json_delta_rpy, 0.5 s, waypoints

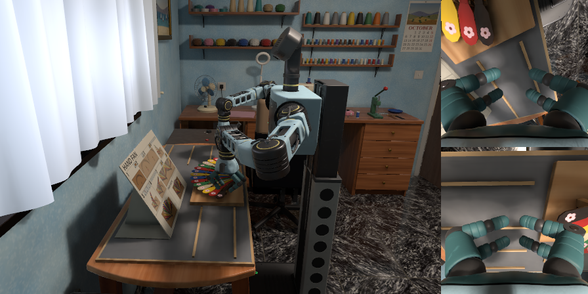R 324 -331 113, 0 0 -100, 0 100 0, 13, tips 19 -15 109, 19 14 109, -19 15 109, -19 -15 109. L 300 205 114, 0 -1 -100, -91 41 0, 37, tips 19 26 111, 19 -26 111, -19 -26 110, -19 26 110. Base. Camera 290 1299 662, 3 -95 -32, -100 -3 1

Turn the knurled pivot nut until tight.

{"right": {"position": {"x": 0.0, "y": 0.0, "z": 0.1}, "rotation": {"roll": -0.1, "pitch": 0.0, "yaw": 0.0}, "grip": 0.12, "thumb": {"thumb_x": 0.0, "thumb_y": 0.1, "thumb_z": -0.1}, "index": {"index_x": 0.0, "index_y": 0.2, "index_z": 0.1}, "middle": {"middle_x": 0.0, "middle_y": 0.2, "middle_z": 0.1}, "ring": {"ring_x": 0.0, "ring_y": 0.5, "ring_z": 0.1}}, "left": {"position": {"x": 20.2, "y": 130.4, "z": 0.2}, "rotation": {"roll": 0.7, "pitch": -0.1, "yaw": -17.0}, "thumb": {"thumb_x": 0.0, "thumb_y": 0.2, "thumb_z": 0.1}, "index": {"index_x": 0.0, "index_y": -0.4, "index_z": 0.1}, "middle": {"middle_x": 0.0, "middle_y": 0.3, "middle_z": -0.1}, "ring": {"ring_x": 0.0, "ring_y": -0.2, "ring_z": -0.4}}, "base": {"forward": 0.1, "left": 0.0, "turn_left": 0.0}}
